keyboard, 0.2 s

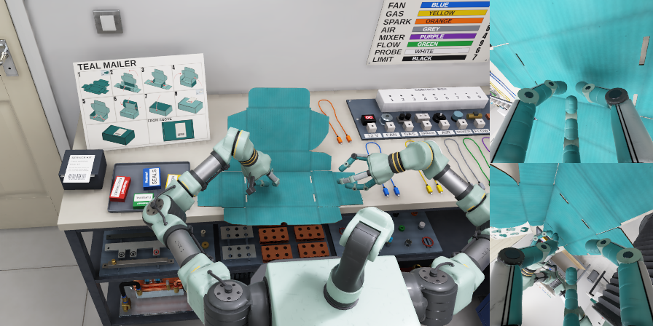R 350 1048 937, -77 62 17, 8 35 -93, 45, tips 0 -30 147, 26 15 147, -27 16 147. L 130 1110 971, 48 86 18, -81 52 -27, 14, tips 0 15 147, 14 -8 147, -12 -7 146. Base. Camera 1977, 3 73 69, 100 -4 0

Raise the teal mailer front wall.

R> a6 f8 s21 k9 e11 l6 x1 L> f15 w9 k9 q6 x2 thumb 0 -1 -1
